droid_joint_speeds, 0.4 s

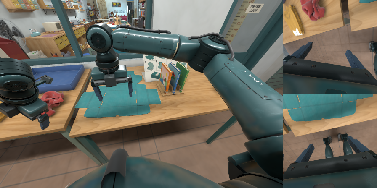R joints 102 10 -85 90 102 -97 82, 415 30 230, 0 0 -100, 0 -100 0, 110. L joints 124 60 -119 125 81 -103 28, 394 343 199, 14 49 -86, -48 -72 -50, 110. Torso joints 335. Base. Head -11 41. Camera 112 -17 491, 74 -15 -66, -20 -98 0

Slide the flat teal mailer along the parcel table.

[0.00, 0.00, 0.00, 0.00, 0.00, 0.00, 0.00, 0.00, -0.79, -0.68, 0.38, 0.21, -0.52, 0.11, -0.06, 0.00, 0.002, 0.000, 0.000, 0.000, 0.00, 0.00]
